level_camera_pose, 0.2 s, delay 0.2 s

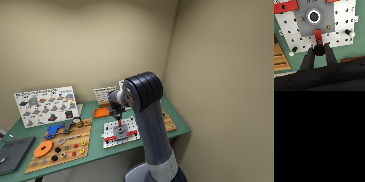R -141 596 429, -1 100 0, -93 -1 -37, 27. Base. Camera 706, 0 61 79, 100 0 0
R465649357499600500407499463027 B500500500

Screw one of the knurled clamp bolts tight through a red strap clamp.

R465657358499600500407499463000
